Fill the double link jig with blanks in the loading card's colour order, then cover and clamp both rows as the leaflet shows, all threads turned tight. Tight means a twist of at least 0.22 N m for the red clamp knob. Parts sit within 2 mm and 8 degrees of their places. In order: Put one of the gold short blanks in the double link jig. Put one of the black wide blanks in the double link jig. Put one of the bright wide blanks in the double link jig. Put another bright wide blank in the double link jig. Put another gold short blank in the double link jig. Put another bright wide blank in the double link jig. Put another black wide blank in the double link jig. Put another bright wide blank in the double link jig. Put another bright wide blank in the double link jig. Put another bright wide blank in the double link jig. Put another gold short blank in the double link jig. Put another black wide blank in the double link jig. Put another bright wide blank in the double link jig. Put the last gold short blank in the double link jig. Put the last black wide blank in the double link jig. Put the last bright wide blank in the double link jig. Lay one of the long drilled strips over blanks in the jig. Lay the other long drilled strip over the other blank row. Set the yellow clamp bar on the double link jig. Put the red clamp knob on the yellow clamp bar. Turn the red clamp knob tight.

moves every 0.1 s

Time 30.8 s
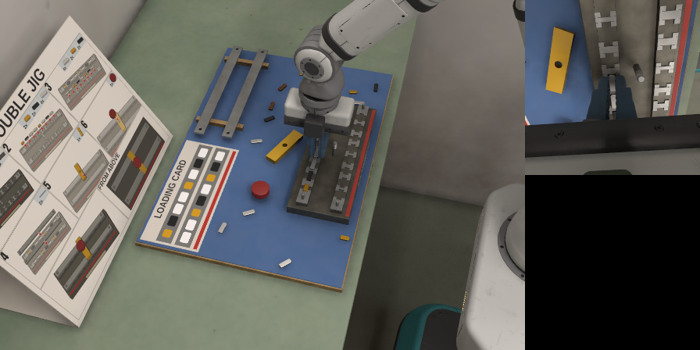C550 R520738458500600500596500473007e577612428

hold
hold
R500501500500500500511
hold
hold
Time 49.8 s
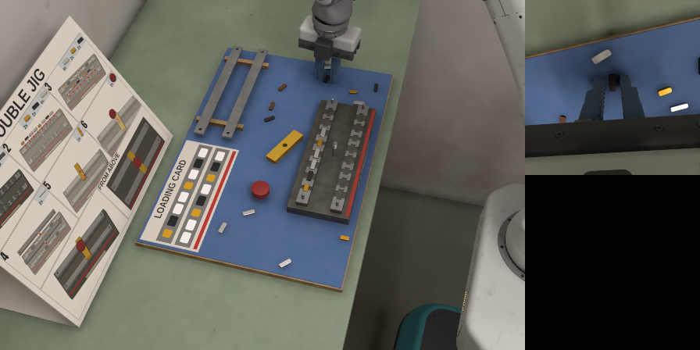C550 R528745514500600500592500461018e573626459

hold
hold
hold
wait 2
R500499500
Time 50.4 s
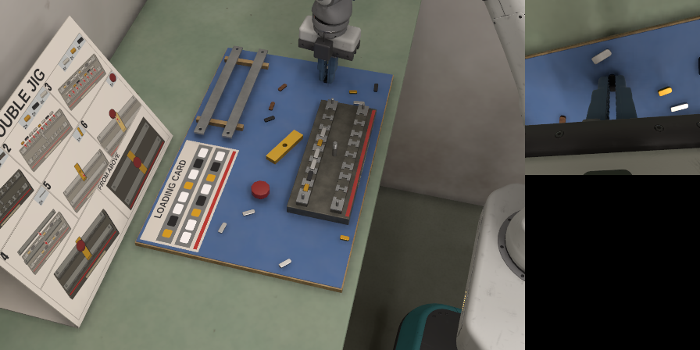C550 R528745514500600500592500461007e573626459

R500496500
R500492500
R500486500
R501483500
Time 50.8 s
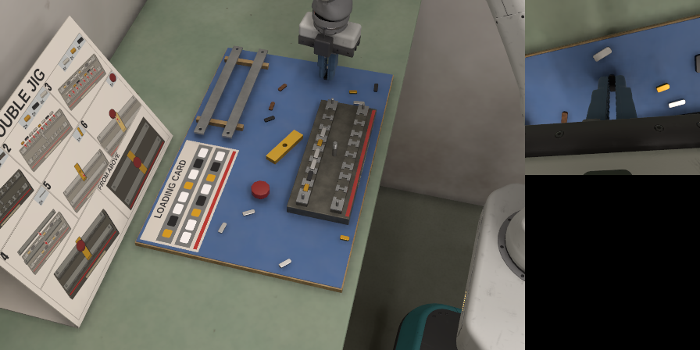C550 R528742514500600500592500461007e574624458

R501487500
hold
hold
hold
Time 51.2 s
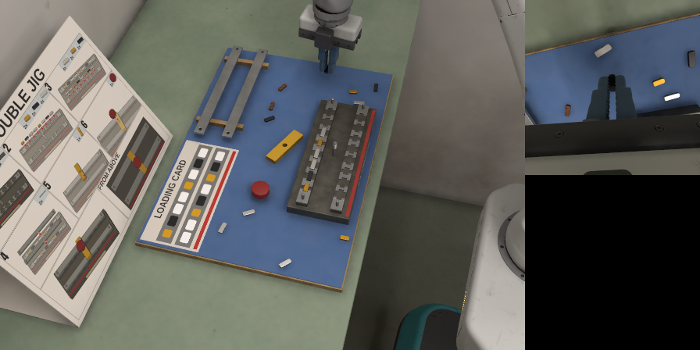C550 R528739514500600500592500461007e575623456

R500494493500499500500
R499488486500498500500
R498484473500497500500
R497484461500496500500
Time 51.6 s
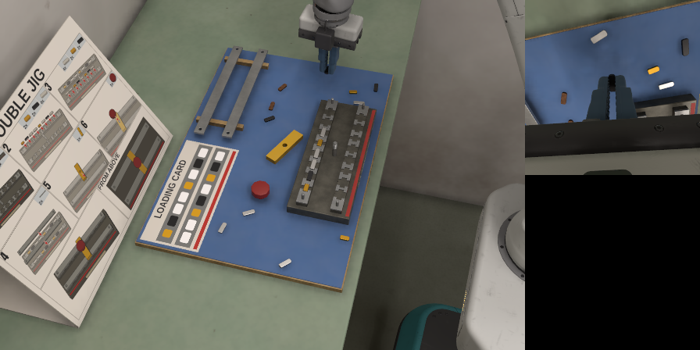C550 R528735508500600500593500463007e577620452

R496488450500495500500
R496493445500495500500
R496499448499495500500
R497503455499496500500
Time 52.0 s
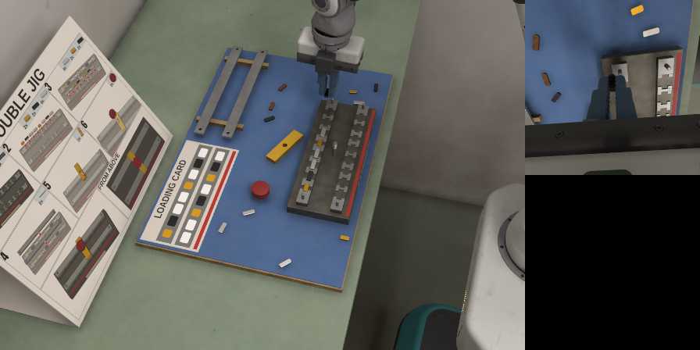C550 R526732487500600501595500470007e580613439

R498508467499497500500
R499511479500497500500
R499512490
R499511497
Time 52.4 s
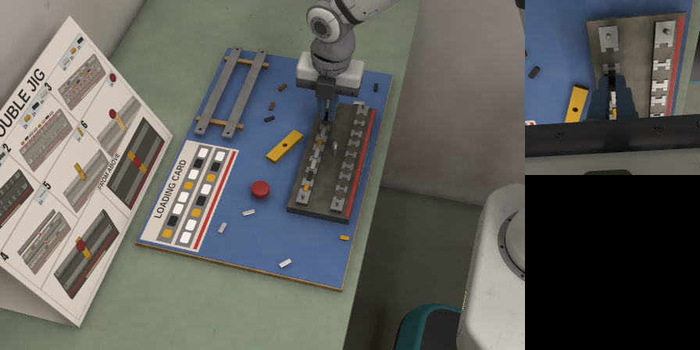C550 R526736477500600500597500474007e579613436

R500508500
R500505501
R500503500
R500502500
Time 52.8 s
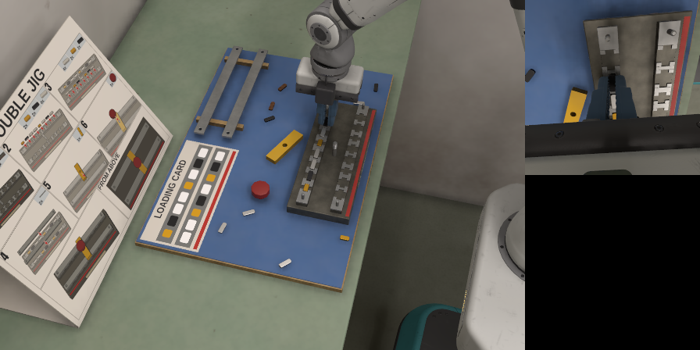C550 R526738477500600500596500474007e578613437

hold
hold
R500501500500500500511
hold
hold
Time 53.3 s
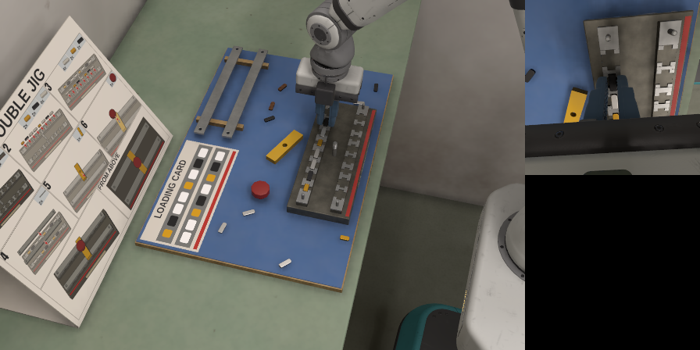C550 R525738477499600500596501474015e578613437

hold
R501499500
R501495500
R500491503500503500500
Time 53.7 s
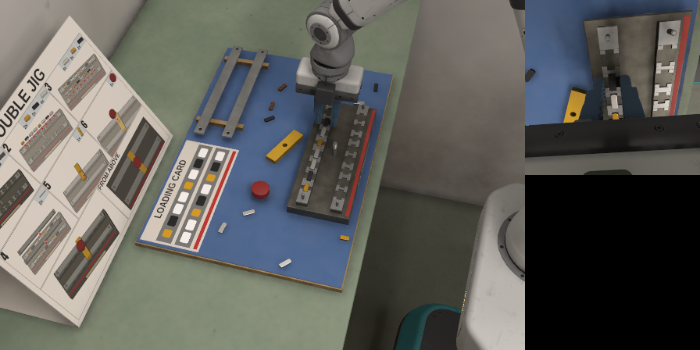C550 R526738477500600500596500474018e578613437

R501489507500508500500
R501490514500515500500
R502490524500522500500
R503492533499527500500
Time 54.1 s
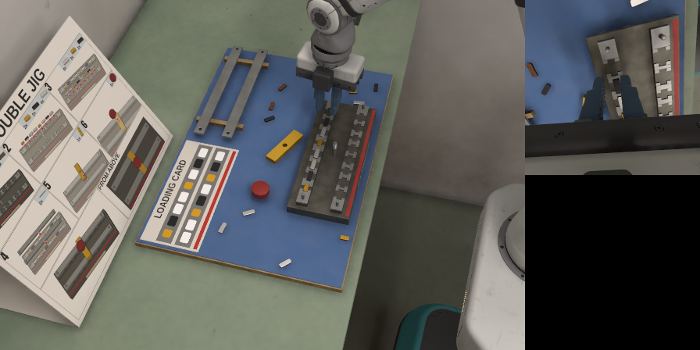C550 R526733483500600500589500455018e580613438

R504495539499530500500
R504498542500530500500
R504500543501529500500
R504503544501529500500
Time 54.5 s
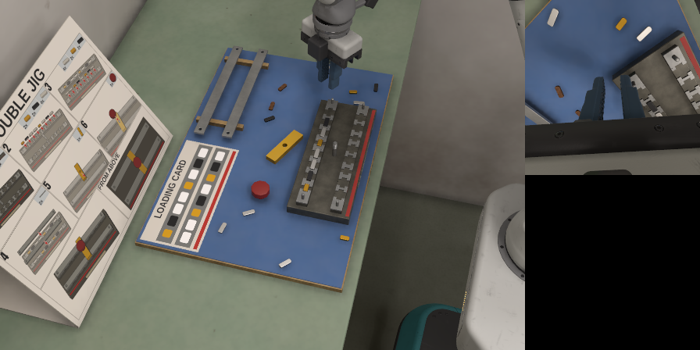C550 R527732500500600500563500422018e579617446

R504507544500530500500
R504510541500530500500
R504511537500529500500
R503510529501525500500
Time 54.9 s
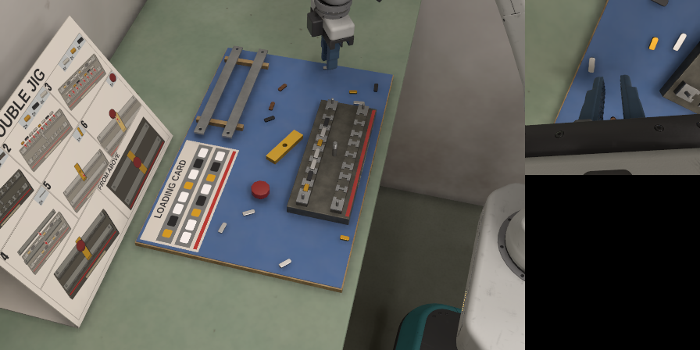C550 R529736516500600499525499403018e576623457

R501509520501519500500
R501506510501512500500
R501503504
R500500501
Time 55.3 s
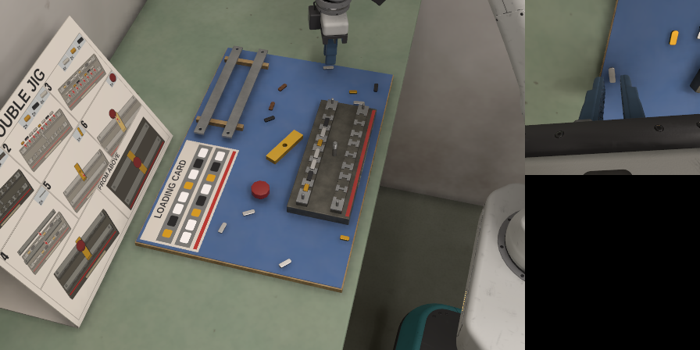C550 R529739522500600500506500400018e575626461

hold
hold
R500508499
R499515499
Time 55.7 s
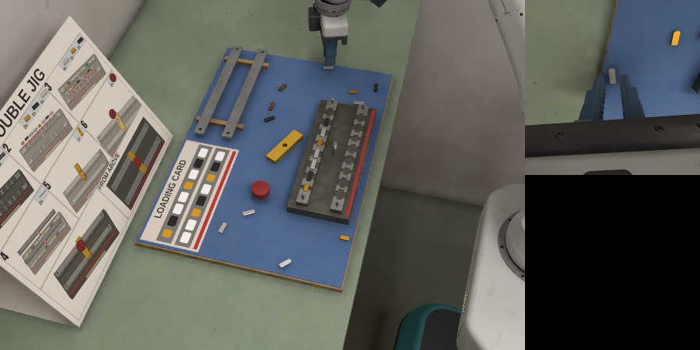C550 R529741522500600500506500400018e575626461

R499516500
R500511500
R501506500
R500503500
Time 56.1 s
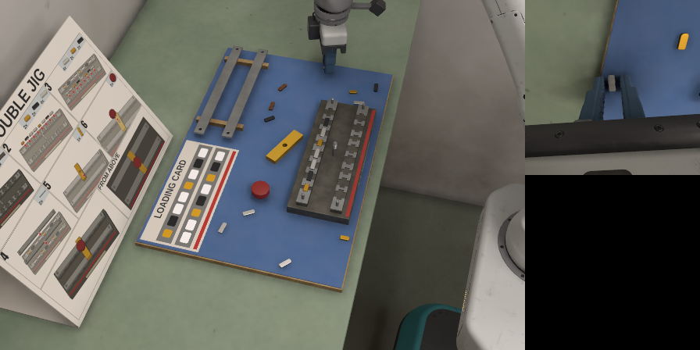C550 R529745522500600500506500400018e573628463

hold
R500500500
R501500500500500500482
hold
R500500500
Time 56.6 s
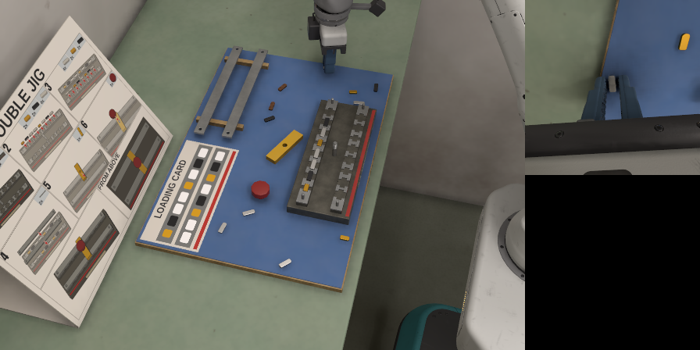C550 R529745522500600500506500400010e573629463

hold
hold
hold
R500498500
R500495500
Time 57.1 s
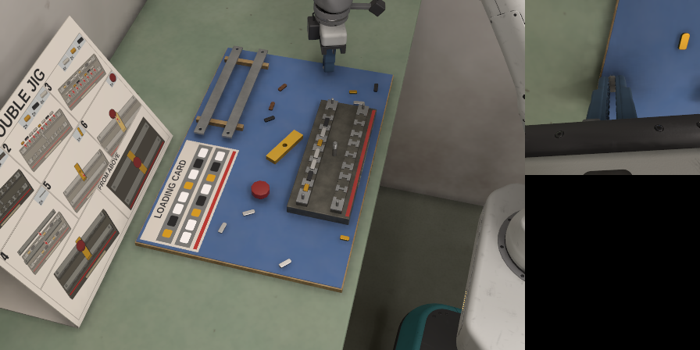C550 R529745522500600500506500400007e573629463

R500489500
R500483500
R500483500
hold
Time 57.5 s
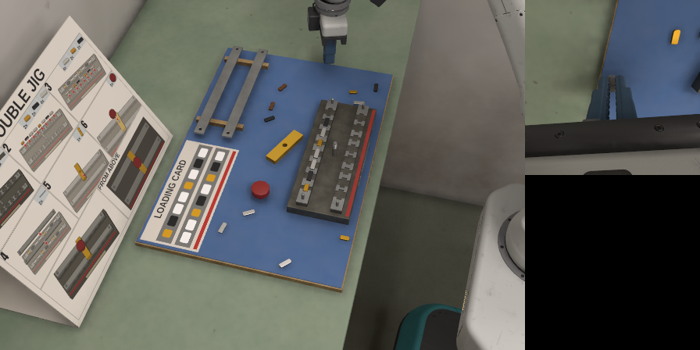C550 R529739522500600500506500400007e575626461

hold
R500500500
hold
R500498498500497500500
R500496494500492500500
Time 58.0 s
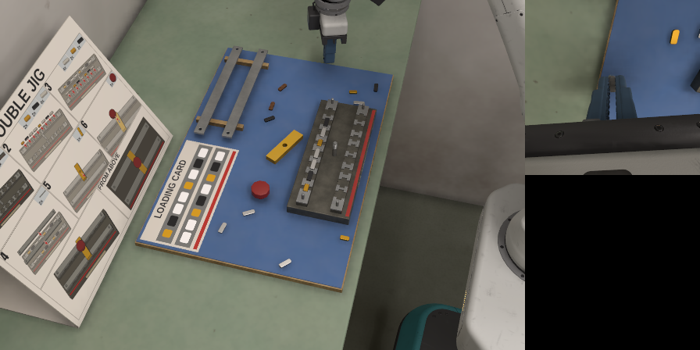C550 R529739522500600500508500400007e575626461

R500494487500485500500
R499492479500478500500
R499492472499473500500
R498490467499471500500
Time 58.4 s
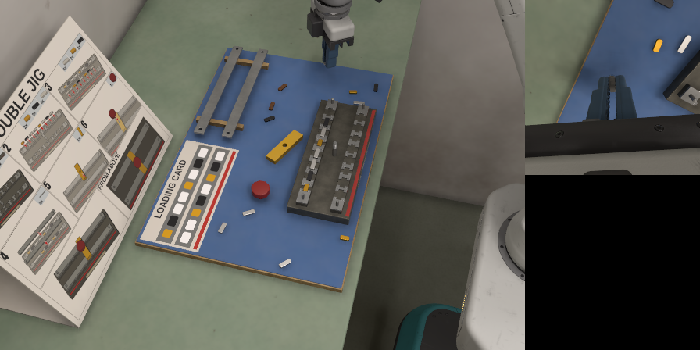C550 R529736514500600500536500407007e576622455

R498491464500470500500
R498491462500470500500
R498493462500471500500
R498495463499471500500
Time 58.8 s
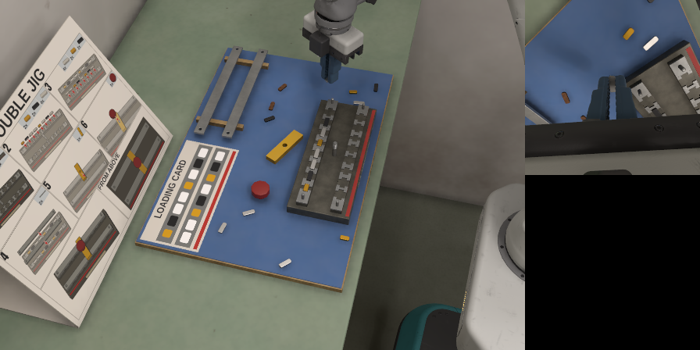C550 R528732499500600500571500430007e579616446

R498498465500471499500
R499501469500471499500
R499505475500474500500
R499509484499481500500
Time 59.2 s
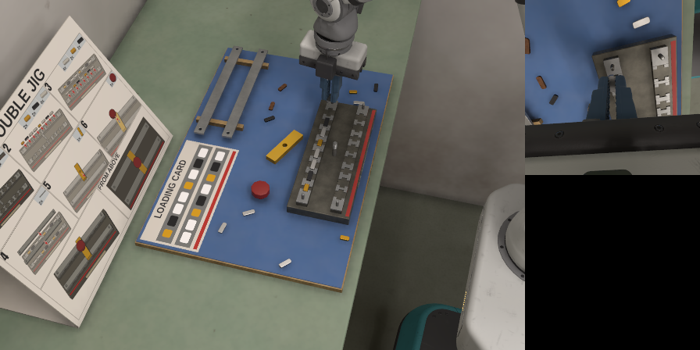C550 R527733486500600501593500464007e580613439

R500512491499489500500
R500512496500495500500
R500509499
R500506500500500500500
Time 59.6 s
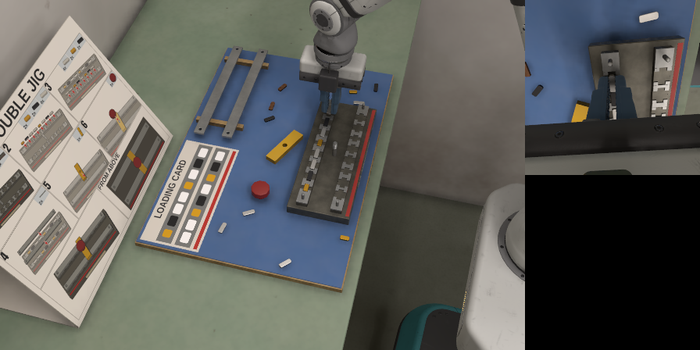C550 R527737484500600500596500474007e579614440

R500504500
R500503500
hold
hold
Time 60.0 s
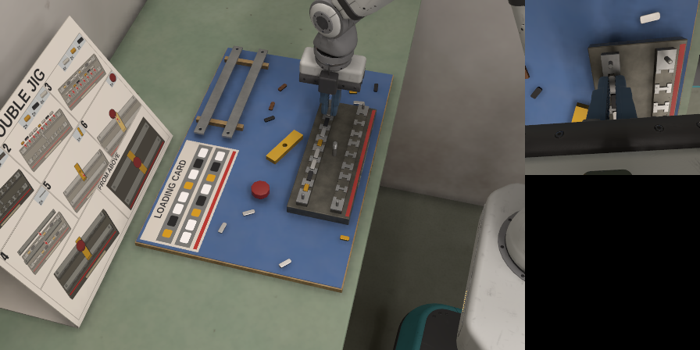C550 R527738484500600500596500474007e578614440

R500501500
R500499500
R500498500
hold
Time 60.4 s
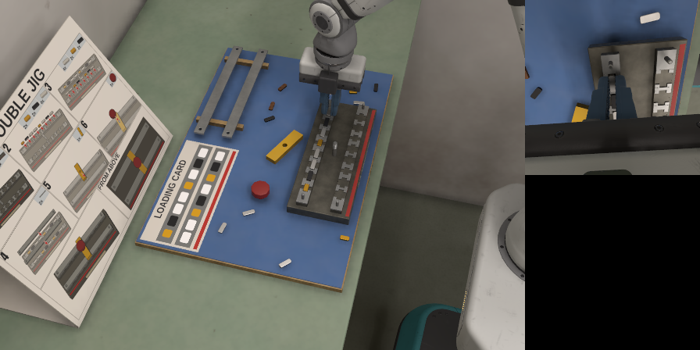C550 R527738484500600500596500473007e578614440

R500500500
R500502501
hold
R500501500
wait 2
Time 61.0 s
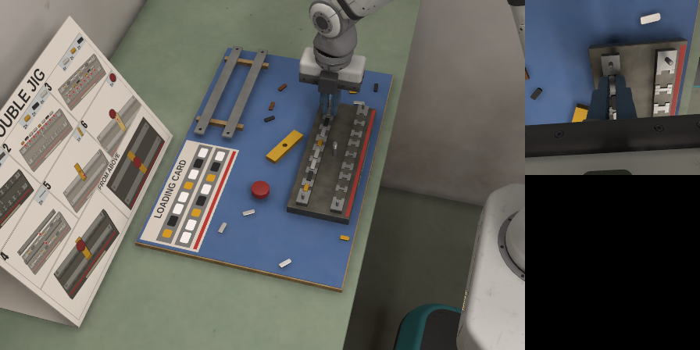C550 R527738484500600500596500473007e578615440

R500501500500500500511
hold
hold
hold
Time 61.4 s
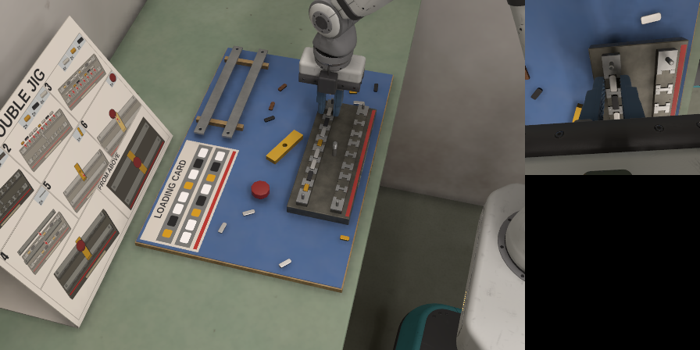C550 R527738484500600500596500473017e578615440

R501499500
R501495500
R498492497
R494491492
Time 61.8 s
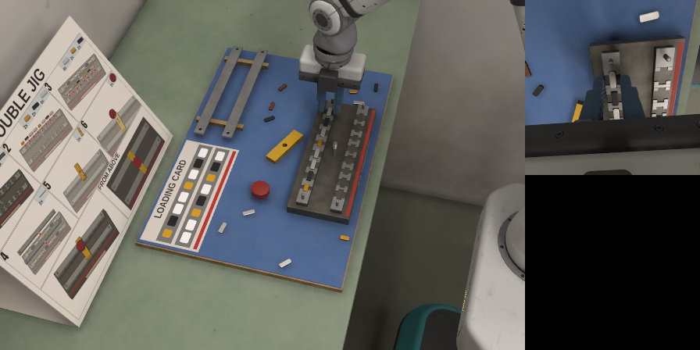C550 R527737484500600500596500473018e579614440

R487493483500501500500
R478495473500502500500
R470498463500502500500
R464500455500502500500
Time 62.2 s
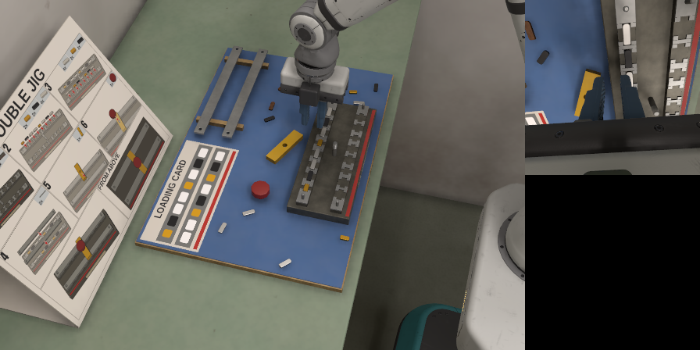C550 R517735471500600500596500471018e576613435

R461501451500503500500
R459501450499503501500
R460502450499502501500
R460502450499502501500
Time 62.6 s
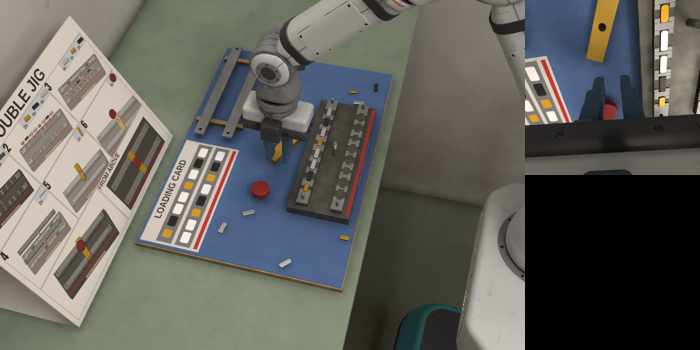C550 R501736450500600500595500468018e568615427

R460503450500502500500
R460504450499503500500
R462504453
R466504458499502501500
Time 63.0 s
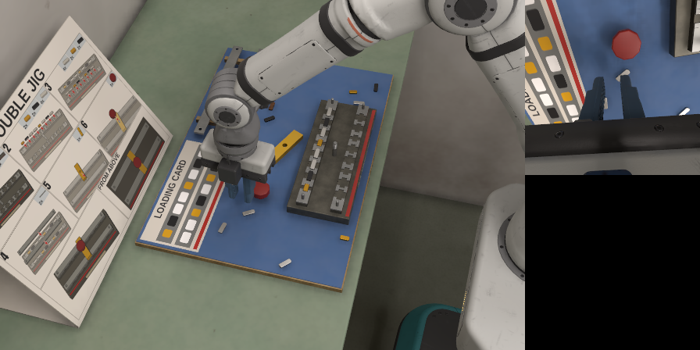C550 R485737430501600500594499465018e559620420

R473504467500502501500
R482505477500502500500
R490503488
hold
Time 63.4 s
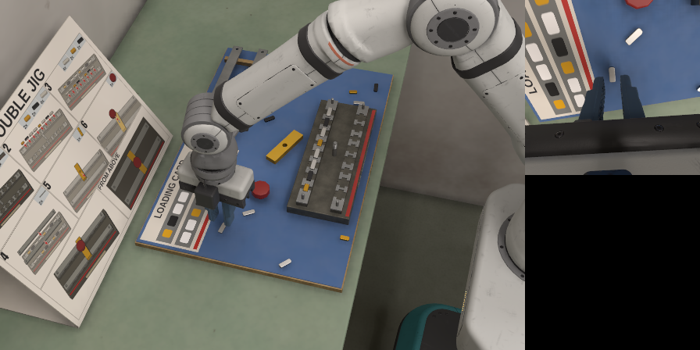C550 R479739422501600500593499463018e553624415

R499500499
hold
hold
R501508501500502501500
R501515501
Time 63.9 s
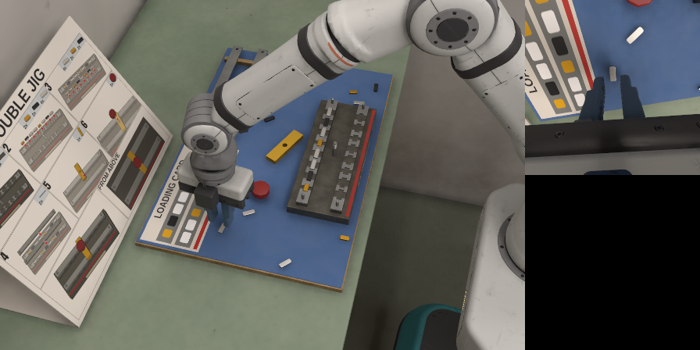C550 R479740422500600500592500462018e552624415

R501516501500502500500
R500511500
R501506500
R500503500
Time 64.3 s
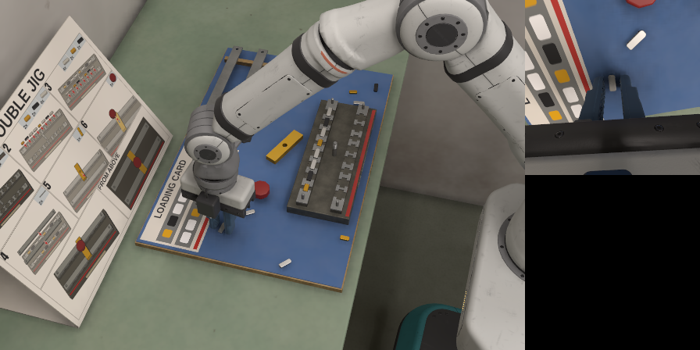C550 R479745422500600500592500460018e550626415

hold
hold
R500500500500500500482
hold
hold
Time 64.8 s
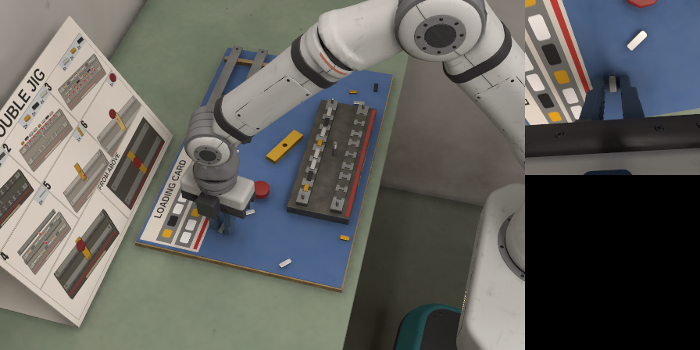C550 R479745422500600500592500460012e550626415

hold
hold
hold
R500499500
R500496500
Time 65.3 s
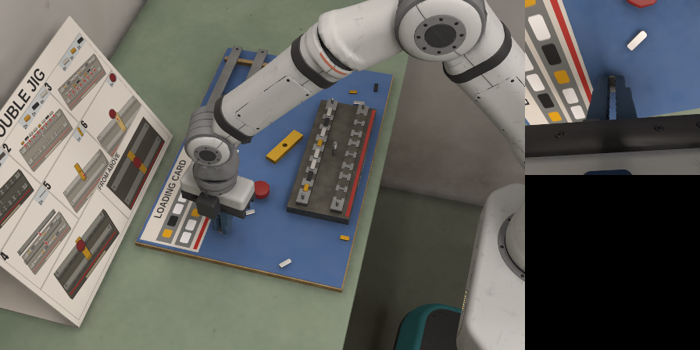C550 R479745422500600500592500460007e550626415

R500492500
R501486500
R501482500
R501487500
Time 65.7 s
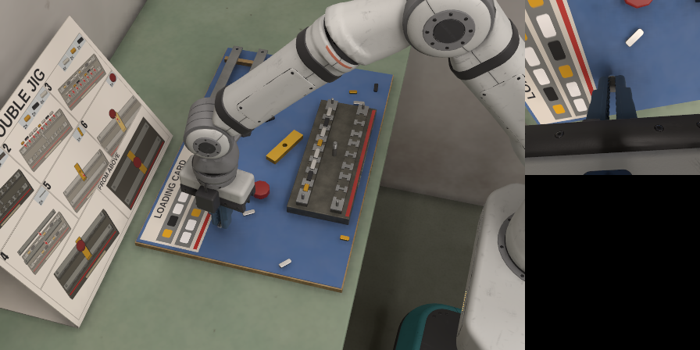C550 R479740422500600500592500460007e552624415

R500495500
hold
hold
R506496501500499500500
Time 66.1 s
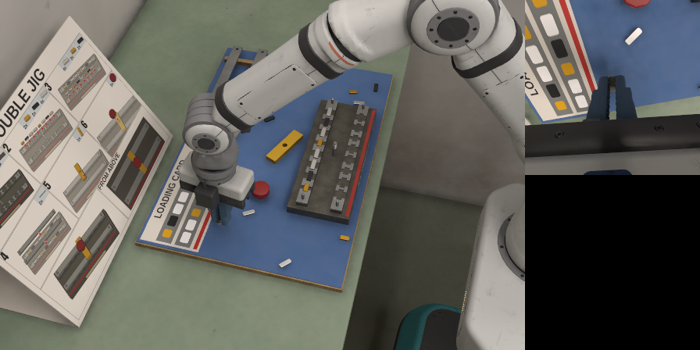C550 R479739422500600500592500460007e553624415

R514492503
R528489507500497500500
R541488510500496500500
R552488512500496500500
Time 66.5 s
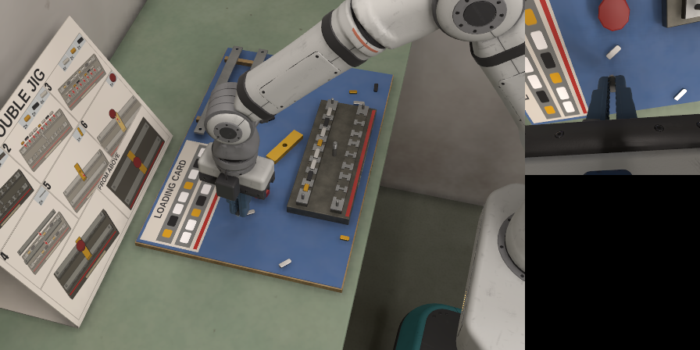C550 R489735425500600500593500464007e561618416

R559489513500496499500
R561492514500496499500
R561496514500496499500
R556499513500496499500
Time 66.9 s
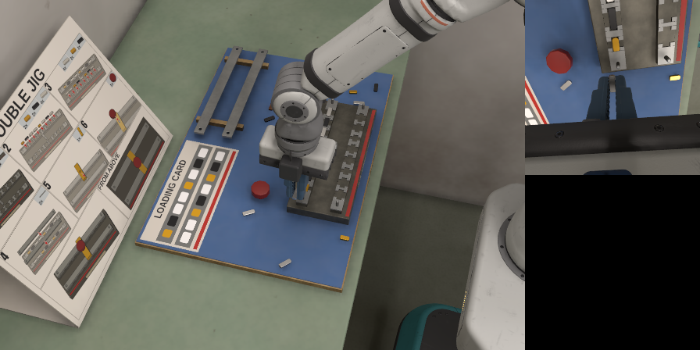C550 R513732431500600500595500469007e580609417

R548503511500496499500
R534507508500497499500
R521511505
R510512502500499500500
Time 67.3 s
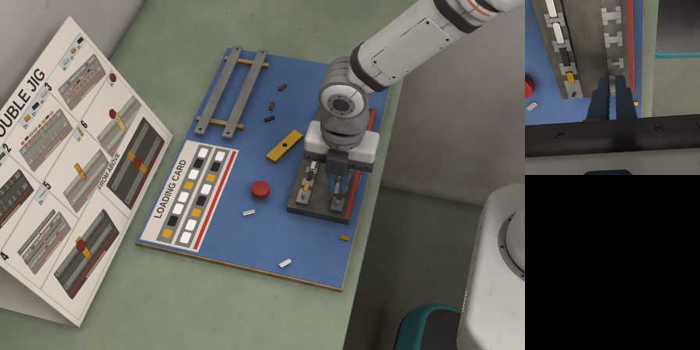C550 R528734434500600499596500473007e588606417

R504511501
R500508501
R500506500
R500503500
